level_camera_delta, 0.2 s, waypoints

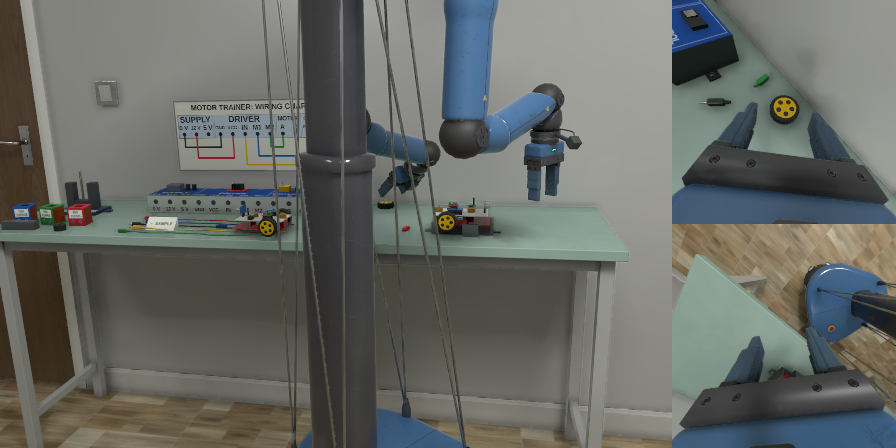R 491 321 1512, 1 100 2, -78 2 -63, 60. L 170 404 2022, -42 61 67, 85 0 53, 72. Base. Camera 1270, -1 24 97, 100 3 0

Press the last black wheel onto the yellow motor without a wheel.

R500500500 L492508522507507503500 B500500500
